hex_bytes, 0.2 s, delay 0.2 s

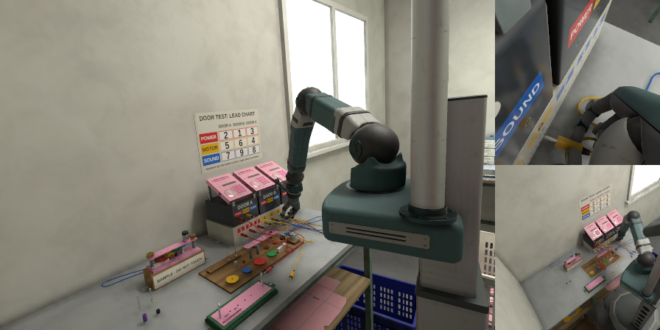R 127 498 1207, -58 81 -9, 63 51 58, 1, tips 18 35 107, 22 56 108, 6 46 62. Camera 527, -2 18 98, 99 10 0

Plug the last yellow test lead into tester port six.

80282380C80E8187F3FFF800800800800800800800800800
